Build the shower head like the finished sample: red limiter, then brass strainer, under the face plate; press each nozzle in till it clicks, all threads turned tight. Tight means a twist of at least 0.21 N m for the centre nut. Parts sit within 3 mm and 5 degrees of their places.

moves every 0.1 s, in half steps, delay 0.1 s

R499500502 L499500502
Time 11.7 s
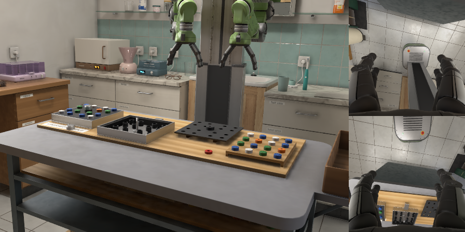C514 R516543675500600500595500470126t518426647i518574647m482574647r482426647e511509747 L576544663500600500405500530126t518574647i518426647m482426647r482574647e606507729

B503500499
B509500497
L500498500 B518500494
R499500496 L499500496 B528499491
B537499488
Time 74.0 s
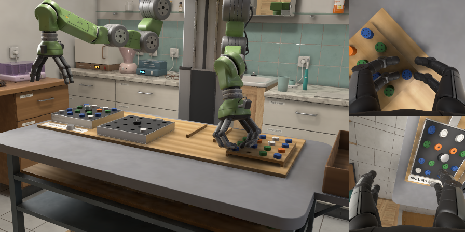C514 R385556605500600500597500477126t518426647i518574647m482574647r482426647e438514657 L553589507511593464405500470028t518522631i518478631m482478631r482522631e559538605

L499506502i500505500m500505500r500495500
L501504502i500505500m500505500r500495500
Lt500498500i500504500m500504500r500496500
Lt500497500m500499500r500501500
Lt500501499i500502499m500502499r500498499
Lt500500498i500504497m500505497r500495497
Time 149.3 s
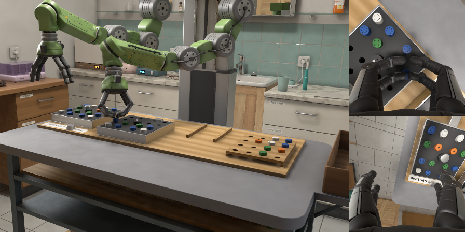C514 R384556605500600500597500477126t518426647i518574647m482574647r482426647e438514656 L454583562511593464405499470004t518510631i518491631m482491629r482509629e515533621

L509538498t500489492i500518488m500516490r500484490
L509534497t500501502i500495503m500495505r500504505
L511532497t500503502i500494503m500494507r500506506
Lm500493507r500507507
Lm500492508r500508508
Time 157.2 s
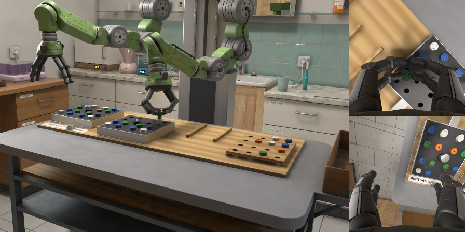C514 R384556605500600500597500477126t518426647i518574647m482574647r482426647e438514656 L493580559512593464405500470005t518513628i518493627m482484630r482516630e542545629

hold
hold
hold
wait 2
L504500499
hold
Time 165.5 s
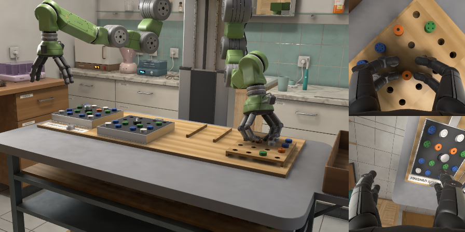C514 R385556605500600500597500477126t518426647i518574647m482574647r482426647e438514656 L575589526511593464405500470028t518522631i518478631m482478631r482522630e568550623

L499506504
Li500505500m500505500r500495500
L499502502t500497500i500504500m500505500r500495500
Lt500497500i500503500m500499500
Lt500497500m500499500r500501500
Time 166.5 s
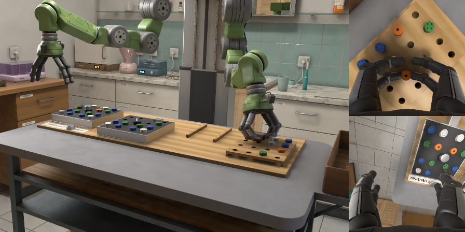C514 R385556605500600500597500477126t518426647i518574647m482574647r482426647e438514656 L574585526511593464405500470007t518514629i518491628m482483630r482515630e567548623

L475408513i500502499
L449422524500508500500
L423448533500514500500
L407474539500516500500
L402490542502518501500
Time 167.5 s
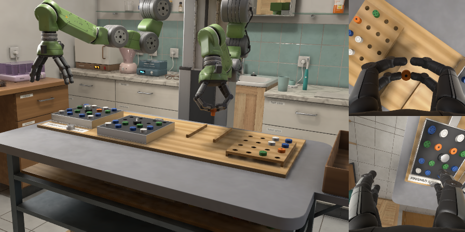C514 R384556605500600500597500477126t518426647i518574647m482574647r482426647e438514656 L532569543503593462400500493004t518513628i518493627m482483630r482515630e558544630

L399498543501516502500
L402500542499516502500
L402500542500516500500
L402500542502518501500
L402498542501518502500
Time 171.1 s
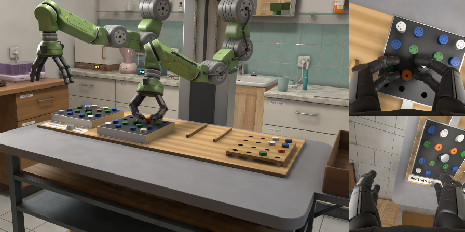C514 R384556605500600500597500477126t518426647i518574647m482574647r482426647e438514656 L481583563492593463402500522027t518522630i518479630m482478631r482522631e544548632

L502484501t500494500i500505500m500505500r500495500
L502470501
L502476501i500505500m500505500r500495500
L502492501t500498500i500505500m500505500r500495500
Lt500498500i500505500m500505500r500495500
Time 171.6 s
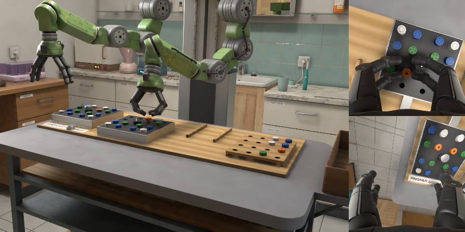C514 R384556605500600500597500477126t518426647i518574647m482574647r482426647e438514656 L481579563492593463402500522016t518516630i518484630m482484631r482516631e543546631

L502500501t500498500i500505500m500505500r500495500
L502510501t500497500i500505500m500505500r500495500
L504520499t500496500
L504526499t500496500
L506530500t500499499i500503499m500503499r500496499
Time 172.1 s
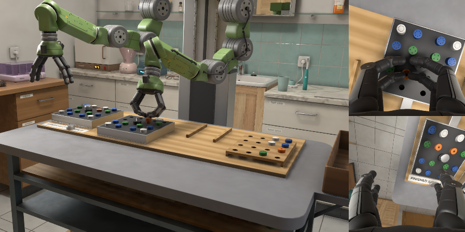C514 R384556605500600500597500477126t518426647i518574647m482574647r482426647e438514656 L481582563491593463402499522005t518511631i518490630m482491629r482508629e544547631

L506536500t500495496i500510494m500509496r500491496
L507536498t500491494i500515490m500514492r500486492
L507534498i500512492m500512495r500489495
Lt500502503i500494504m500497505r500504505
Lm500495506r500506506
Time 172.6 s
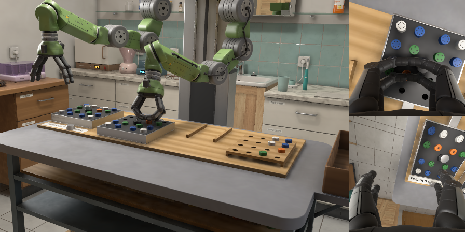C514 R384556606500600500597500477126t518426647i518574647m482574647r482426647e438514656 L481585562491593464402499522000t518508628i518496628m482494626r482506626e544548631

Li500494503m500494507r500507507
L506518502i500497501m500492508r500509508
L503498503m500491509r500510509
L501470502t500503500i500497500m500487509r500514509
L515442492498496499500t500509500i500492500m500481506r500519506
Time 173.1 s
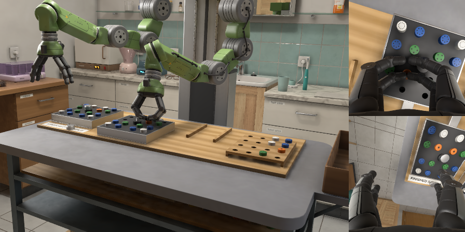C514 R384556605500600500597500477126t518426647i518574647m482574647r482426647e438514656 L481583563492593464402500522005t518510631i518489631m482487633r482513633e544547631

L537422482498494501500t500512501i500488500m500485500r500514500
L568446468498490499500t500509500m500494496r500505496
L591478454498488499500m500500496r500499496
L602496445500486500500i500498500m500502498
L603500443500486500500m500502499r500498499
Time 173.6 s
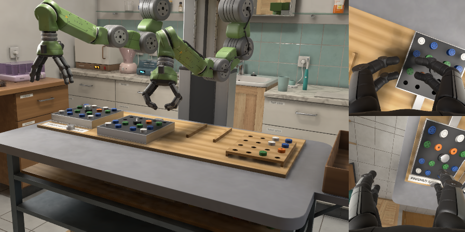C514 R384556605500600500597500477126t518426647i518574647m482574647r482426647e438514656 L499572553494593463401499513028t518522631i518478631m482476631r482523631e549545629

L600500444501486498500
L600500446499484498500
L600500446498484499500
L600500446500486500500
L600498446500486500500
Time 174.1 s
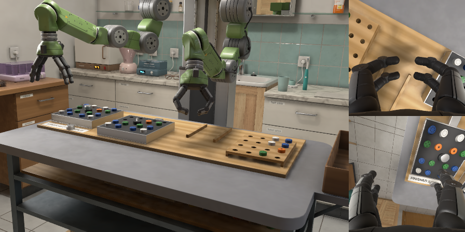C514 R384556605500600500597500477126t518426647i518574647m482574647r482426647e438514656 L525572538499593463400499500028t518522631i518478631m482478631r482522631e556545626

L600498444499486498500
L600500444499486498500
L600500446498486499500
L600498446498486499500
L600498446500484500500
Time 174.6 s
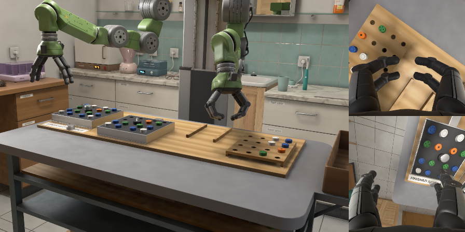C514 R384556605500600500597500477126t518426647i518574647m482574647r482426647e438514656 L551572524504593463401499487028t518522631i518478631m482478631r482522631e562543617

L600498446501484498500
L598498446499486498500
L597500448498486499500
L595504449498484499500
L577516458498486499500
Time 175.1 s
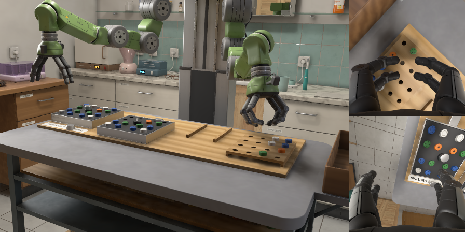C514 R385556605500600500597500477126t518426647i518574647m482574647r482426647e438514656 L578573509509593464404500473028t518522631i518478631m482478631r482522631e569539605

L557530469498492499500
L537548482
L519558491
L507558498
L499550502
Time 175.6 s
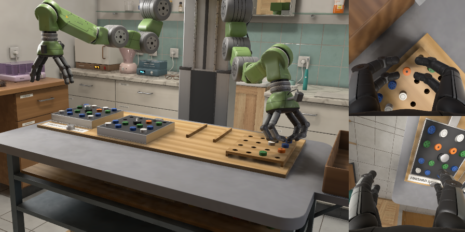C514 R385556605500600500597500477126t518426647i518574647m482574647r482426647e438514656 L587585504511593464405500470028t518522631i518478631m482478631r482522631e573541602

L499530504
hold
hold
L499498502
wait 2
L499498502
L498498501
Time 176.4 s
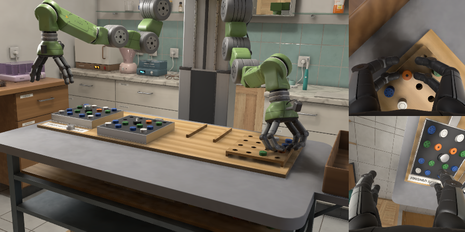C514 R385556605500600500597500477126t518426647i518574647m482574647r482426647e438514656 L587589504511593464405500470028t518522631i518478631m482478631r482522631e572542603

hold
hold
hold
L501502504t500495500i500505500m500505500r500495500
L501504504
L501504502i500505500m500505500r500495500
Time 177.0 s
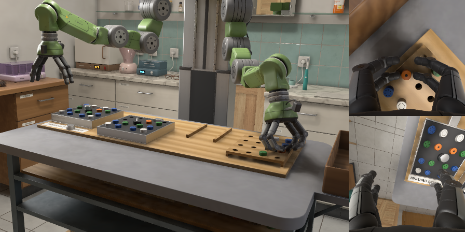C514 R385556605500600500597500477126t518426647i518574647m482574647r482426647e438514656 L587590504511593464405500470022t518519631i518481631m482481630r482519631e572542603

L501502502t500497500i500505500m500505500r500495500
hold
Lt500497500m500499500r500501500
Lt500501499i500502499m500503499r500497499
L501498502t500499498i500505497m500506497r500494497
L501478502t500498497i500507496m500509496r500491496
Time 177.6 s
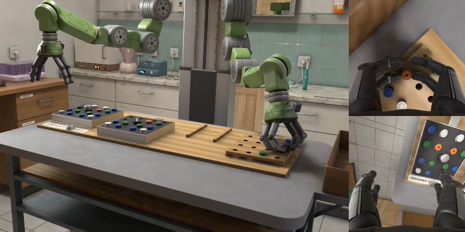C514 R385556605500600500597500477126t518426647i518574647m482574647r482426647e438514656 L587590504511593464405500470013t518516630i518487630m482483630r482517630e572542603

L499450502t500497498
L489422507
L476410518
L451422531
L427446543
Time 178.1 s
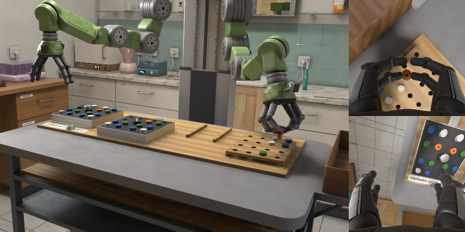C514 R385556605500600500597500477126t518426647i518574647m482574647r482426647e438514656 L581572508511592463405499470004t518513628i518493627m482484630r482516630e570538604

L412472551
L406490555
L406498557
L406500557
L406500555
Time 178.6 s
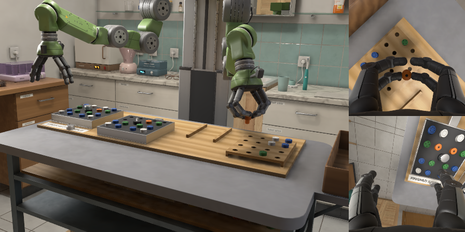C514 R384556605500600500597500477126t518426647i518574647m482574647r482426647e438514656 L557568521511592463405500470004t518513628i518493627m482484630r482516630e562541614

L406500555
L406500555
L406500555
L408500556
L408498556
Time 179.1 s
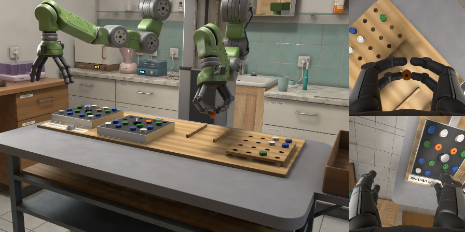C514 R384556605500600500597500477126t518426647i518574647m482574647r482426647e438514656 L532568535511592463405500470004t518513628i518493627m482484630r482516630e555542622

L408500556
L409500554
L409500554
L409498554
L409498554
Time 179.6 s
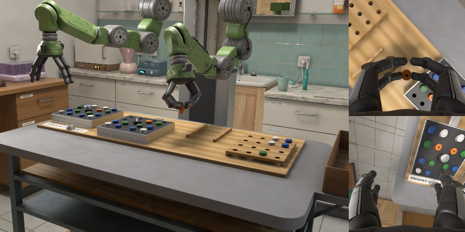C514 R384556605500600500597500477126t518426647i518574647m482574647r482426647e438514656 L507569549512592464405500470004t518513628i518493627m482484630r482516630e546541626

L408500556
L409500554
L409500554
L411500555
L415506552
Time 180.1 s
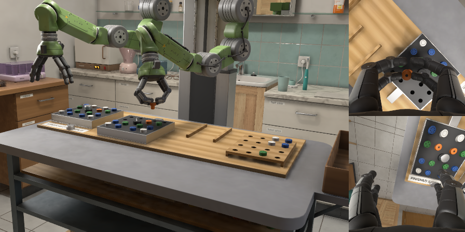C514 R384556605500600500597500477126t518426647i518574647m482574647r482426647e438514656 L482569563512592464405500470004t518513628i518493627m482484630r482516630e534538627

L431528542
L449548531
L474556517
L492548506
L501528502
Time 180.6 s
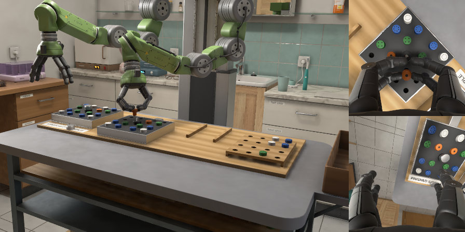C514 R384556605500600500597500477126t518426647i518574647m482574647r482426647e438514656 L470580570512593464405500470004t518513628i518493627m482484630r482516630e529541629

L504510501
L504500501
hold
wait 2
L504498499
L506498500
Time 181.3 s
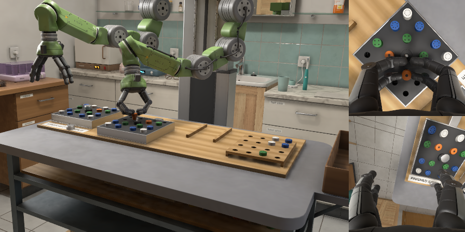C514 R384556605500600500597500477126t518426647i518574647m482574647r482426647e438514656 L470581570511593464405500470004t518513628i518493627m482484630r482516630e529542629

hold
hold
hold
L502502501
L499506502
L501508502
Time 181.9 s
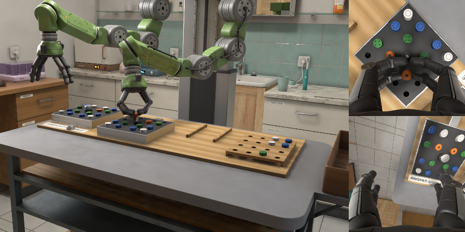C514 R384556605500600500597500477126t518426647i518574647m482574647r482426647e438514656 L470582570511593464405500470004t518513628i518493627m482484630r482516630e529542629

L502506501
Lt500502501i500496501m500505498r500495498
L502500501t500506502i500490503m500499499r500501499
Lt500508502i500487503m500495500r500505500
Li500489503m500495501
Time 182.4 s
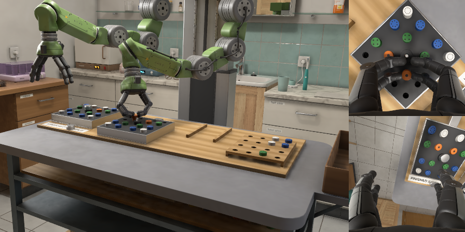C514 R384556605500600500597500477126t518426647i518574647m482574647r482426647e438514656 L470583570511593464405500470014t518517629i518487629m482483630r482517630e529543629

Lm500495501r500504501
Lm500498501
Li500499500
hold
L504496501t500496501i500503500m500503500r500497500
L504484499500498500500t500495501i500505500m500506500r500495500
L502472499t500495500i500505500r500495500
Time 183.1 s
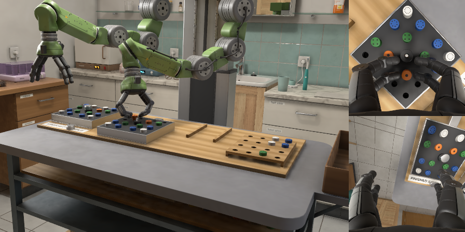C514 R384556605500600500597500477126t518426647i518574647m482574647r482426647e438514656 L470583570511593464405500470024t518519631i518480631m482479631r482521631e529542629

L502478499i500505500m500506500r500495500
Lt500498500i500505500m500506500r500495500
L504498501t500498500i500505500m500506500r500495500
L504500501t500497500i500505500r500495500
L504510501t500496500i500504500r500496500
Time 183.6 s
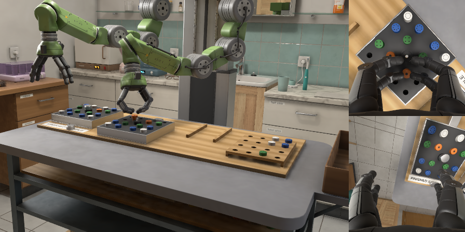C514 R384556605500600500597500477126t518426647i518574647m482574647r482426647e438514656 L470579570512593464405500469011t518515631i518487631m482488631r482513631e529541629

L504522501t500496500
L504526499t500499499i500503498m500504498r500497498
L506530500t500495496i500510494m500510495r500490495
L509534498t500491493i500515490m500515491r500486491
L509534498i500513492m500512494r500487494
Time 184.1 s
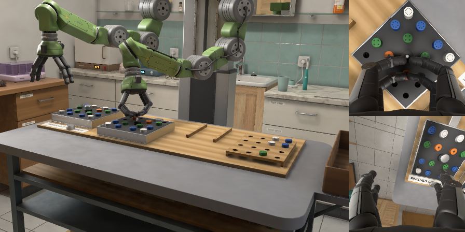C514 R384556606500600500597500477126t518426647i518574647m482574647r482426647e438514656 L470583570511593464405499469000t518509628i518495627m482494627r482506627e529543629

L509534497t500501503i500494504m500496505r500504505
Lt500502503m500495506r500505506
L510530495i500494503m500495507r500506507
Lm500494508r500507508
Lr500507509
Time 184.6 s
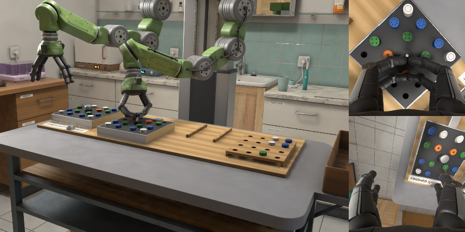C514 R385556606500600500597500477126t518426647i518574647m482574647r482426647e438514656 L470584570510593465405498470003t518509630i518491630m482493626r482506626e529543628

L511530491m500493509r500508509
L512532489m500492510r500509510
Lm500492510r500511510
Lm500491511r500512511
L512534487m500490511
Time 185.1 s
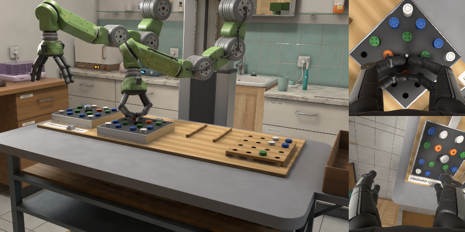C514 R385555606500600500597500477126t518426647i518574647m482574647r482426647e438514656 L470584570509593465405498470004t518510630i518490630m482493627r482506627e529543628

Lm500488511r500514511
Lm500487511r500515511
Lm500489510
L512534489m500488510
L512536487
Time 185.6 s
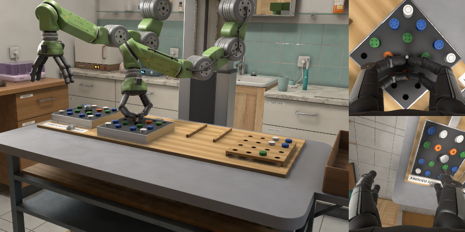C514 R385555606500600500597500477126t518426647i518574647m482574647r482426647e438514656 L470584570510593465405499470004t518510630i518490630m482492630r482508630e529543628

Lm500487510r500514509
Lr500515510
Lm500486510
Lm500486511r500516510
L509520492m500485511
L503500503r500516510
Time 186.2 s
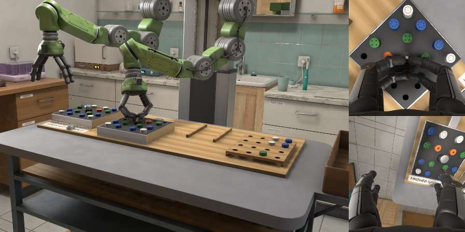C514 R385555606500600500597500477126t518426647i518574647m482574647r482426647e438514656 L470584569510593465405499470004t518510630i518490630m482492630r482509630e529543628

L506468502
L516434496i500501500
L540430479t500505500i500495500m500494498r500499495
L569458458t500511501i500489500m500498492r500499492
L588486443t500511501i500488500m500499492r500500492
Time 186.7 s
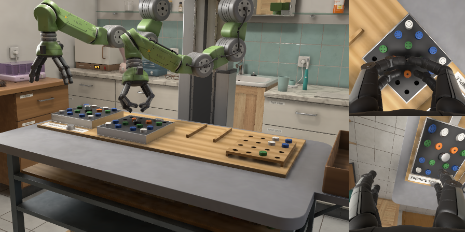C514 R384556605500600500597500477126t518426647i518574647m482574647r482426647e438514656 L475573566511593464405500469008t518512630i518488630m482478638r482521637e532539627

L592496436t500507500i500492500m500500495
L591502433
L589502435m500500499
L590500437
L590498437
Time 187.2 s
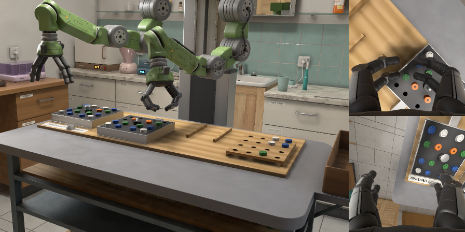C514 R384556605500600500597500477126t518426647i518574647m482574647r482426647e438514656 L499572549511593464405500469028t518522630i518478631m482478631r482522631e543542623

L590498437
L590498437
L590498437
L590500437
L590500437
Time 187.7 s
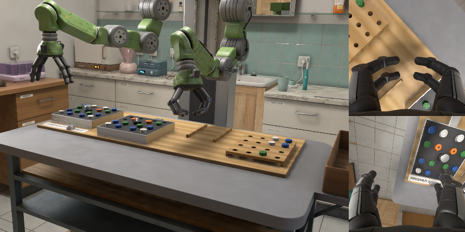C514 R384556605500600500597500477126t518426647i518574647m482574647r482426647e438514656 L522572532511593465405500469028t518522630i518478631m482478631r482522631e551542617

L590498437
L587498439
L587498439
L590498437
L590500437
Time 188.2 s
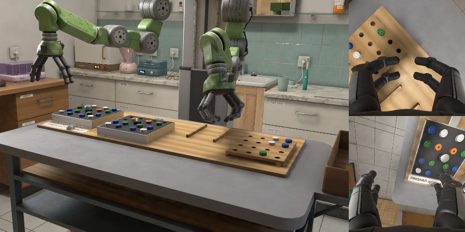C514 R384556605500600500597500477126t518426647i518574647m482574647r482426647e438514656 L546572515511593465405500469028t518522630i518478631m482478631r482522631e558539607

L587500439
L584502442
L574512449
L555528462
L537542475
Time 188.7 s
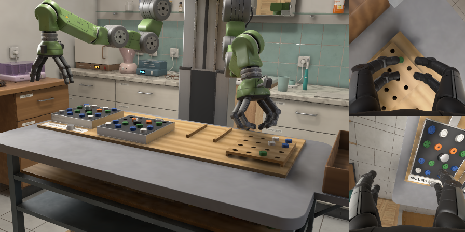C514 R385556605500600500597500477126t518426647i518574647m482574647r482426647e438514656 L567574500511593465405500469028t518522630i518478631m482478631r482522631e565535596

L521554487
L507558496
L502552501
L499534502
L499516504
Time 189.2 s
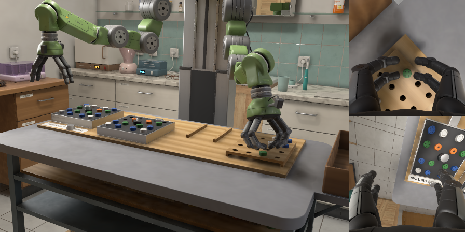C514 R385556605500600500597500477126t518426647i518574647m482574647r482426647e438514656 L572588497511593465405500469028t518522630i518478631m482478631r482522631e566539596

L499502502
hold
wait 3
L499498504
hold
hold
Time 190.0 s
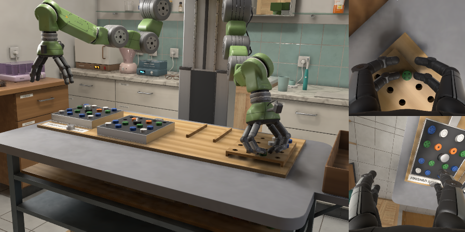C514 R385556605500600500597500477126t518426647i518574647m482574647r482426647e438514656 L571589497511593464405500469028t518522630i518478631m482478631r482522631e566539596

Lt500499500m500501500r500499500
L499502502t500495500i500505500m500505500r500495500
L499506504
Lt500496500i500505500m500505500r500495500
Lt500498500i500505500m500501500r500495500
L499502502t500498500
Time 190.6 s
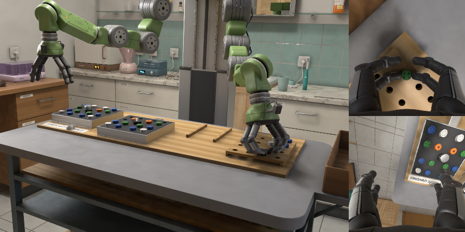C514 R385556605500600500597500477126t518426647i518574647m482574647r482426647e438514656 L571590497511593464405500469018t518517631i518483631m482482631r482517631e566539597

Lt500502500i500501500m500501500r500499500
Lt500500499i500502498m500505498r500497498
L499498502t500498498i500505497m500509497r500494497
L499476502t500496498i500507497m500510496r500492496
L499448504m500509496r500492496
